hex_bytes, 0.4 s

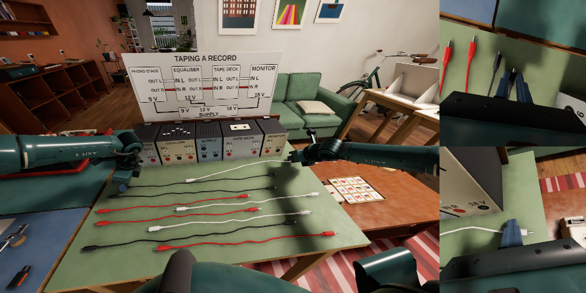R 330 461 503, -16 76 63, 97 1 23, 0. L -363 463 348, -41 91 -6, -12 1 99, 16. Base. Camera 480, 0 62 79, 100 0 0

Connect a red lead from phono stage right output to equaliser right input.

78E7AC71E800800800FF98417FE785800800800CF8800800800
